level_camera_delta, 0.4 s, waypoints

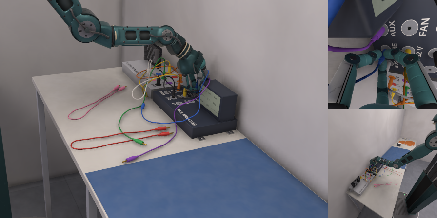R 156 609 1398, 28 91 29, -94 20 27, 6, tips 0 -10 152, 10 6 152, -11 6 152. Base. Camera 677, 3 45 89, 100 -6 0

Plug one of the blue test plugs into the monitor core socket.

R500513501500500500516t500524486i470483477m530482476 B500500500
